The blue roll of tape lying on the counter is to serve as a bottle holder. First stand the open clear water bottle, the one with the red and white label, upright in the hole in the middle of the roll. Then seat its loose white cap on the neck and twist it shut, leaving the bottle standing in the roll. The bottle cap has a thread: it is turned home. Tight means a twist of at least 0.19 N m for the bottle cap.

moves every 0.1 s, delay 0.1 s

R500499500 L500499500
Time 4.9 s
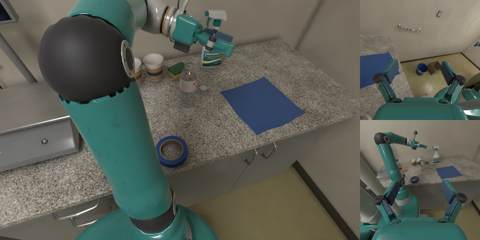C552 R568550223463512592593512536096e519533154 L529557347593522472480467408096e475530293

R500496500 L500496500
R500489500e500491500 L500489500e500491500
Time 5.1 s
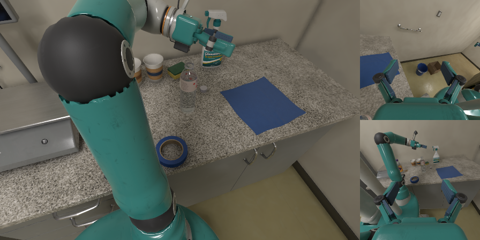C552 R568550223463512592593512536096e519533154 L529557347593522472481467408096e475530293

R499481500e500482500 L499481500e500482500
R499476500e499478500 L499476500e500478500
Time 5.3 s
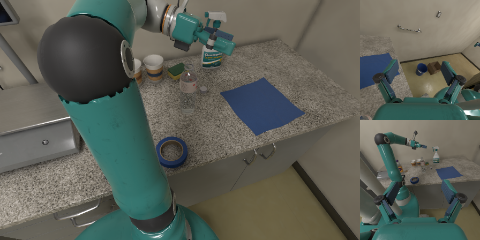C552 R568549223463512592593512536096e519534154 L529556347593522472480467408096e475531292

R500474500e500479500 L500474500e500479499
R500476500e500480500 L500476500e500480499
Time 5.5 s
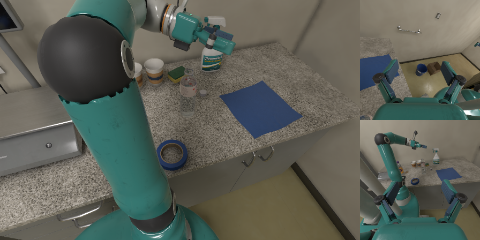C552 R568548223463512592593512536096e519534154 L529556347593522472481467408096e475531292

R500480499e500480500 L500480499e500480500
R500486500e501480500 L500486500e500480501
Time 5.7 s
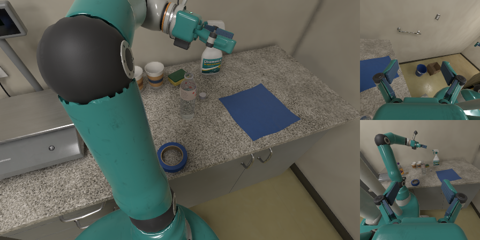C552 R568548223463512592593512536096e519534154 L529555347593522472481467408096e475531292

R500494500e501488500 Le500488501
hold
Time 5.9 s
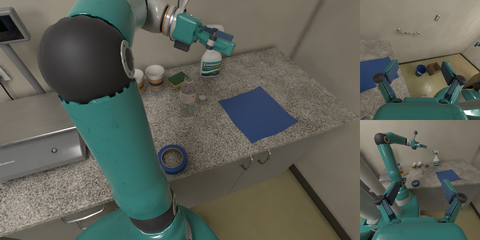C552 R568550223463512592593512536096e519533154 L529557347593522472480467408096e475531292

L500499500
hold
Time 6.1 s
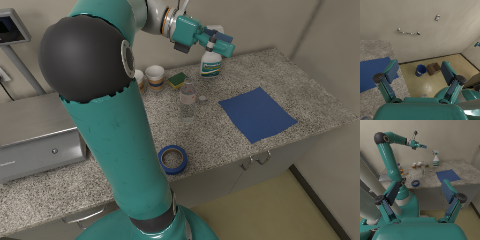C552 R568550223463512592593512536096e520533154 L529557347593522472481467408096e475530293

R499498500
L498500500
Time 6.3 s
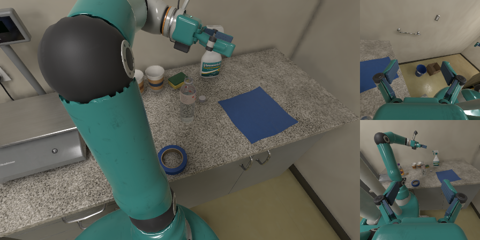C552 R568550223463512592593512536096e520533154 L529557347593522472480467408096e475530293

L495504503502497502500
L491509506503495504500
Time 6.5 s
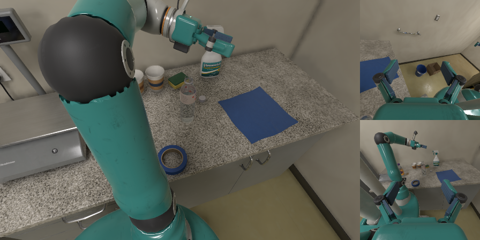C552 R568550223463512592593512536096e519533154 L529557347594523473481467407096e475530293

L487514508504493506500
L483519512506490507500
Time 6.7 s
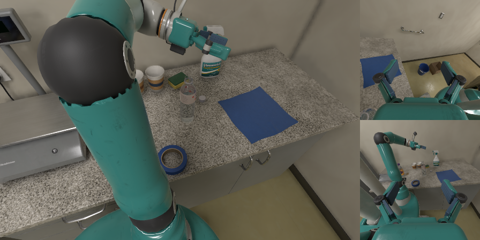C552 R568550223463512592593512536096e519533154 L526560349594527478487469406096e475530292

L479523514507488509500
L477526515506487511500
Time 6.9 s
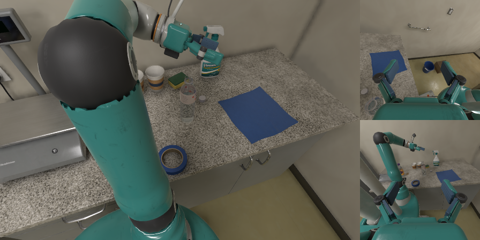C552 R568550223463512592593512536096e519533154 L522565352594533487496474404096e476529290

L476528516506487513500
L475529517505487513500
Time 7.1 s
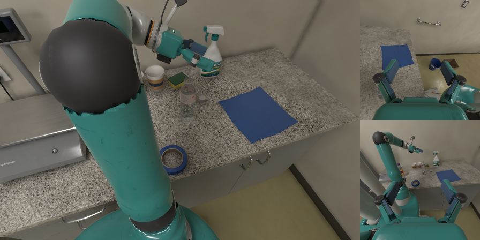C552 R568550223463512592593512536096e519533154 L517571355591541499508478403096e478529288

L475529517504487513500
L476530517504487514500
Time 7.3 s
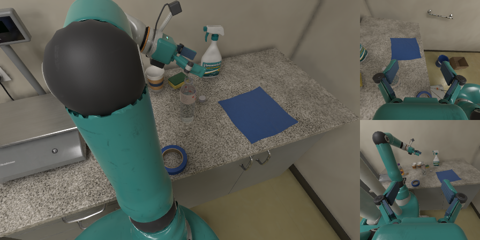C552 R568550223463512592593512536096e519533154 L511578359586550509520483403096e479529287

L477531517503487514500
L478532517501487514500
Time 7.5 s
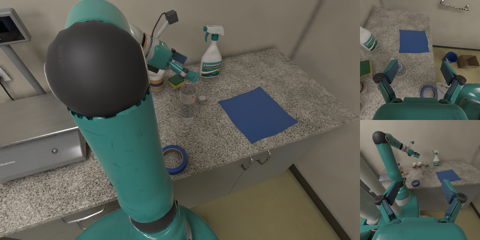C552 R568550223463512592593512536096e519533154 L506585363579558519531488406096e480528287

L479533518500488514500
L483532518500488514500
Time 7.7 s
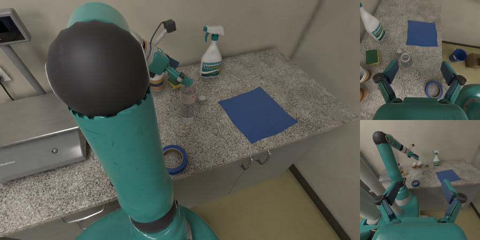C552 R568550223463512592593512536096e519533154 L501593367571566526541492409096e480528287

L490529516499490512500
L496524512499491510500
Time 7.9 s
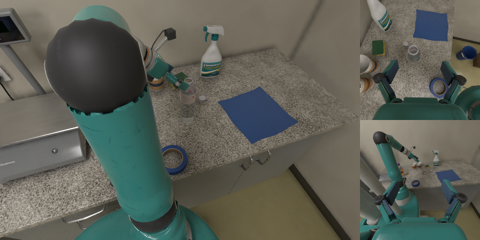C552 R568550223463512592593512536096e520533154 L498600371561572531549497413096e479529288

L501517508499493507500
L503510505499496504500
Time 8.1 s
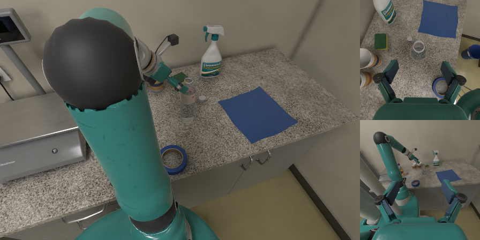C552 R568550223463512592593512536096e519533154 L497605373554577534554499416096e478529289

L502505503499498503500
hold
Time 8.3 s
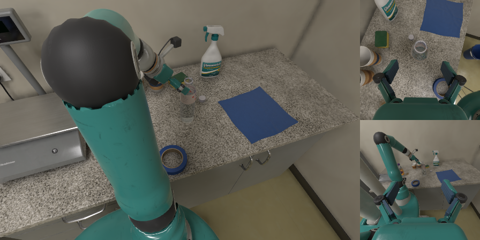C552 R568550223463512592593512536096e519533154 L498607374552578535556500417096e477529290

L501499500
L501499500
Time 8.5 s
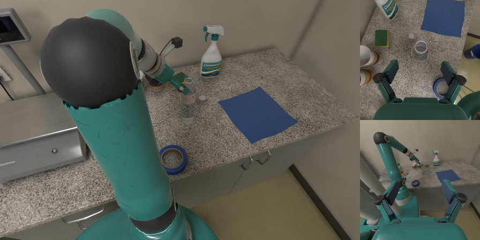C552 R568550223463512592593512536096e519533154 L498608374551579535556500417096e477529290

hold
hold
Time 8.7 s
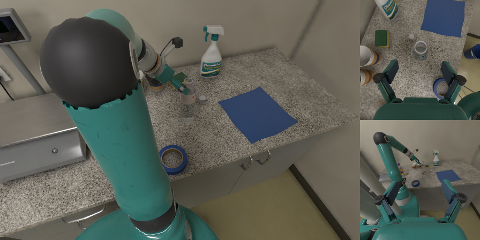C552 R568550223463512592593512536096e519533154 L498608374551579535556500417096e477529290

hold
hold
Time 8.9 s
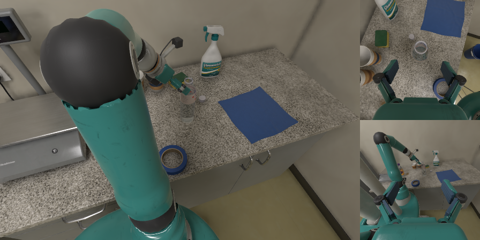C552 R568550223463512592593512536096e519533154 L498608374551579535556500417096e477529290

hold
L499498500
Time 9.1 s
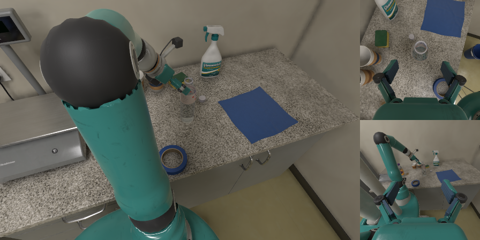C552 R568550223463512592593512536096e519533154 L498608374551579535556500417096e477529290

hold
hold
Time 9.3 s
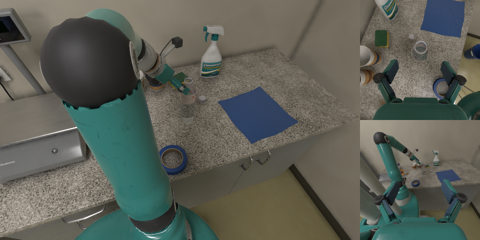C552 R568550223463512592593512536096e519533154 L498607374551579535556500417096e477529290

L501500500
L504505502
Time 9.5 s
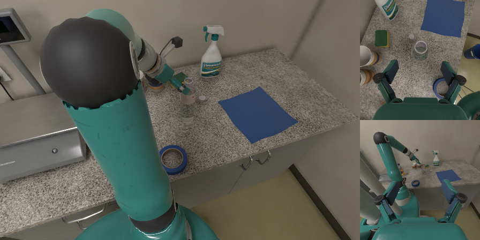C552 R568550223463512592593512536096e519533154 L498607374551579535556500417096e477529290

L508512505
L512519509
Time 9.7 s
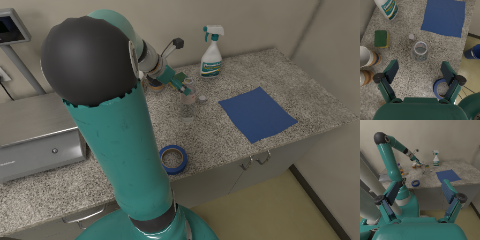C552 R568550223463512592593512536096e519533155 L500609375551579535556500417096e476529291

L514523511
L514523510
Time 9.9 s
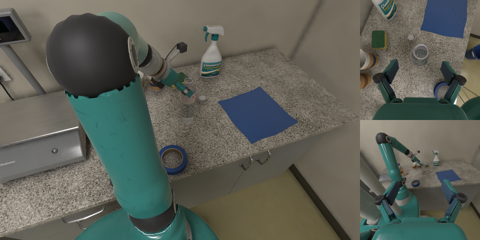C552 R568550223463512592593512536096e519533154 L503614377551579534556500417096e475530295

L513520509500500500460
L510515507500500500460
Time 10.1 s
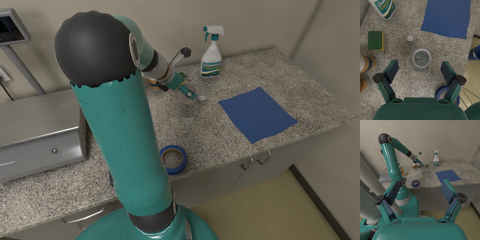C552 R568550223463512592593512536096e519533154 L506620379551579534556500417096e475531300

L506511504501499500460
L503505502501499500460
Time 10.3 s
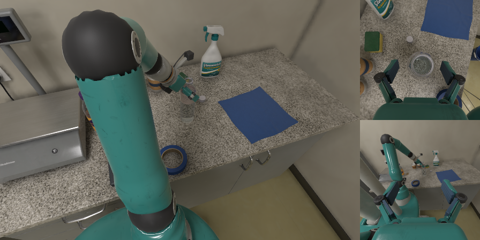C552 R568550223463512592593512536096e519533154 L508623381551579534556500417091e475533303

L501500500500500500466
hold
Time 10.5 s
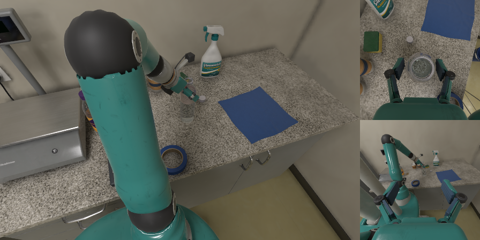C552 R568550223463512592593512536096e519533154 L508624381550579535557500418066e475533304

hold
hold
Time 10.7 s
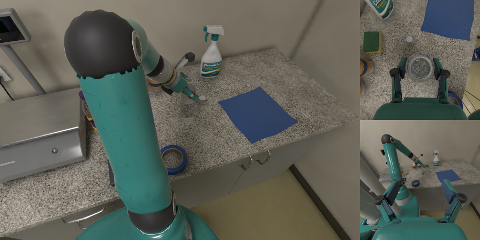C552 R568550223463512592593512536096e519533154 L508624381551579535556500417059e475533305

hold
hold
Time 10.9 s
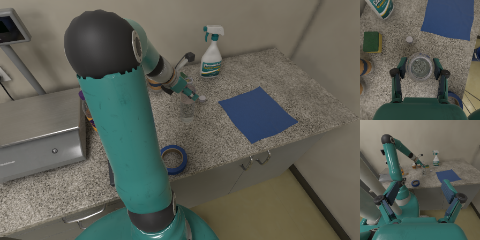C552 R568550223463512592593512536096e519533154 L508624381551579535556500417059e475533304

L499499501500500500490
hold
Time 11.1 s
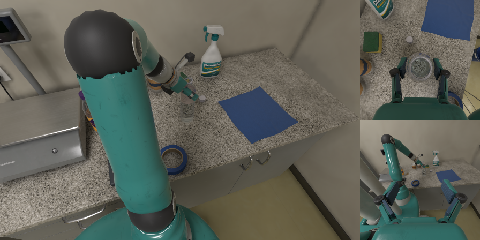C552 R568550223463512592593512536096e519533154 L508624381551579535556500417059e475533305

L499499501
hold
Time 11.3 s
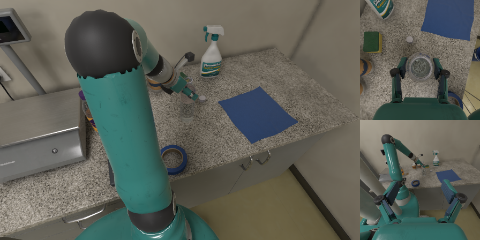C552 R568550223463512592593512536096e519533154 L508624381551579534556500417058e475533305

hold
hold
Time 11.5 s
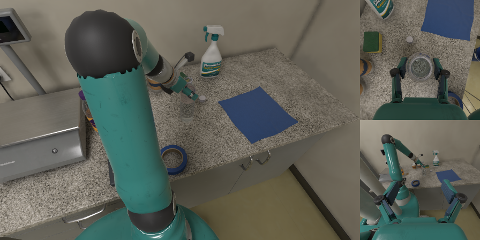C552 R568550223463512592593512536096e519533154 L508624381551579534556500417058e475533305

hold
L500492500500503500500
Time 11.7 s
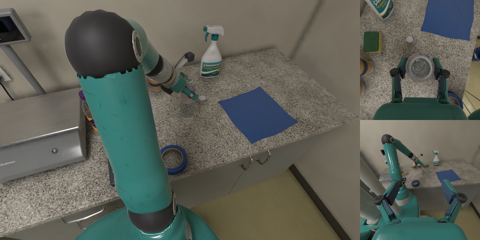C552 R568550223463512592593512536096e519533154 L508624381551579534556500417058e475533305

L500485500500506500500
L500478498501508500500
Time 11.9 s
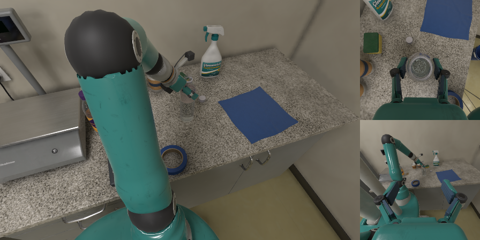C552 R568550223463512592593512536096e519533154 L508622381552579532554500416058e475533304

L498474493501510500500
L495477485500511500500
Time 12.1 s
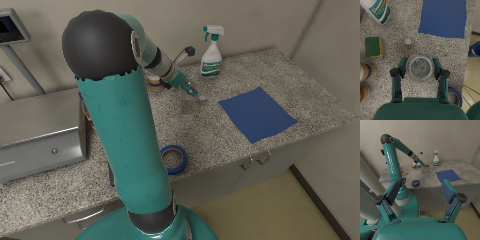C552 R568550223463512592593512536096e519533154 L508617381554579529548500412058e475533303

L493483476500512500500
L491491468500515500500
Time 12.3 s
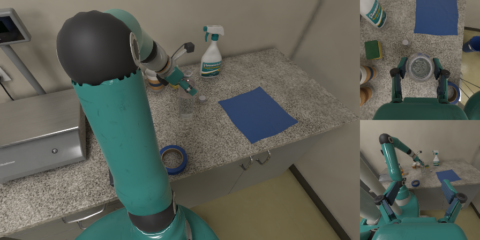C552 R568550223463512592593512536096e519533154 L507613377556579524540500408058e475532300

L490495462500516500500
L490498462500516500500
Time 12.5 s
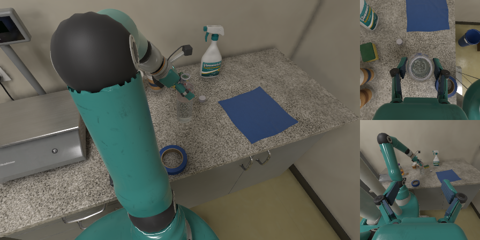C552 R568550223463512592593512536096e519533154 L505612369559579518529500404058e475531297

L490499465500515500500
L491499471500513500500
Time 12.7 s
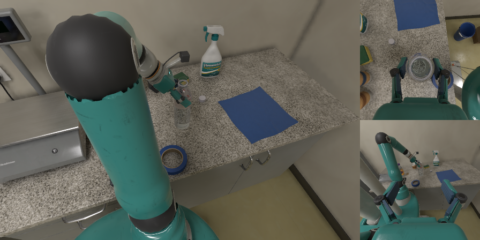C552 R568550223463512592593512536096e519533154 L503612361560579511518500402058e476530293

L493498476500510500500
L495498481499508500500
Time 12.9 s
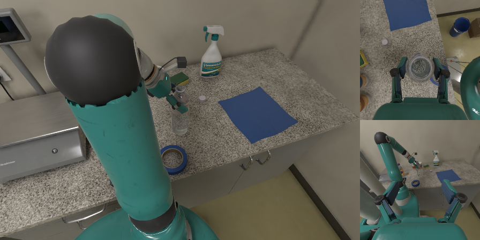C552 R568550223463512592593512536096e519533154 L501612355561579506509501400058e477529291

L496499486499506500500
L498499493
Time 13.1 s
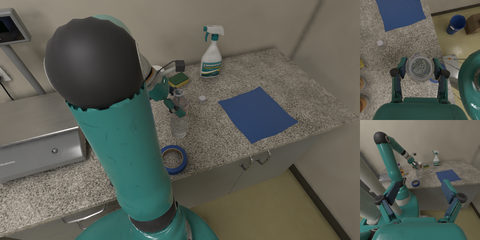C552 R568550223463512592593512536096e519533154 L500612351561579502503500400058e478529290

hold
hold
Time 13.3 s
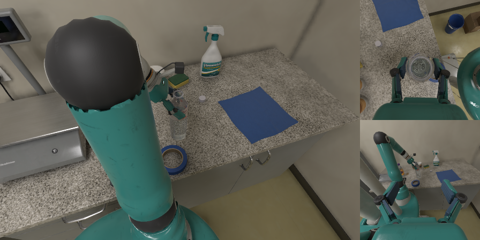C552 R568550223463512592593512536096e519533154 L499612350561579501502500400058e478529289

L497498493500502500500
L495498486500503500500
